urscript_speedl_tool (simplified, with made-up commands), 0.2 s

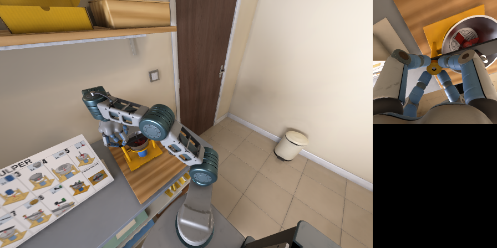R -345 497 429, 0 100 0, 91 0 -43, 25, tips 0 -24 156, 22 0 155, 0 20 157, -23 0 156. Base. Camera 702, 0 66 75, 100 0 0

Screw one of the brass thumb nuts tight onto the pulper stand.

speedl(in_tool([0.000, 0.000, 0.000, 0.00, 0.00, -0.14]), a=5)
rq_move(205)
set_thumb([0.000, -0.023, 0.002])
set_index([0.026, 0.000, 0.004])
set_middle([0.000, 0.028, 0.004])
set_ring([-0.025, 0.000, 0.003])
set_base([0.000, 0.000, 0.00])
